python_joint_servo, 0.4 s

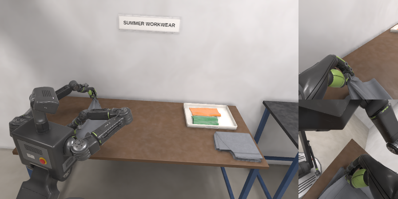R joints 103 25 -104 123 113 -40 -28, 259 49 99, -1 4 -100, -42 91 4, 0, tips 12 45 122, 20 56 126, 3 57 126, -12 50 122, -28 51 110. L joints 77 29 -56 72 60 -62 44, 685 120 178, 12 -41 -90, -99 -1 -12, 0, tips 11 -55 118, 25 -49 123, 4 -60 127, -13 -50 122, -27 -51 109. Torso joints 337. Base. Camera -654 -829 1154, 81 28 -52, 35 -93 5
right.servo_j([1.802, 0.429, -1.817, 2.155, 1.967, -0.692, -0.485])
right.gripper.move(0.000)
right.move_thumb(0.012, 0.045, 0.122)
right.move_index(0.020, 0.056, 0.126)
right.move_middle(0.003, 0.057, 0.126)
right.move_ring(-0.012, 0.050, 0.122)
right.move_little(-0.028, 0.051, 0.110)
left.servo_j([1.337, 0.500, -0.985, 1.251, 1.043, -1.085, 0.764])
left.gripper.move(0.000)
left.move_thumb(0.011, -0.055, 0.118)
left.move_index(0.025, -0.049, 0.123)
left.move_middle(0.004, -0.060, 0.127)
left.move_ring(-0.013, -0.050, 0.122)
left.move_little(-0.027, -0.051, 0.109)
torso.move(0.337)
base.move(0.000, 0.000, 0.000)

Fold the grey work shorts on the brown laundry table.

right.servo_j([1.756, 0.293, -1.804, 2.057, 1.986, -0.733, -0.567])
right.move_thumb(0.017, 0.059, 0.117)
right.move_index(0.020, 0.044, 0.121)
right.move_middle(0.004, 0.050, 0.123)
right.move_ring(-0.012, 0.049, 0.121)
right.move_little(-0.028, 0.052, 0.110)
left.servo_j([1.180, 0.625, -0.900, 1.290, 1.154, -0.950, 0.704])
left.move_thumb(0.020, -0.076, 0.105)
left.move_index(0.019, -0.035, 0.116)
left.move_middle(0.005, -0.043, 0.120)
